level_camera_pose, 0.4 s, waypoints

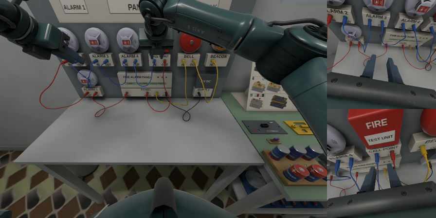R -28 130 500, -5 71 71, 100 0 6, 28. L -290 114 390, 13 71 69, 98 0 -18, 28. Base. Head 0 40. Camera 412, 0 64 77, 100 0 0
R493533375495571571600500506028 L428529347513571569598500482028 B500500500 E500500

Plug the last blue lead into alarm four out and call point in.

R510532356477571567595501532028 L411529341524571566594500466028
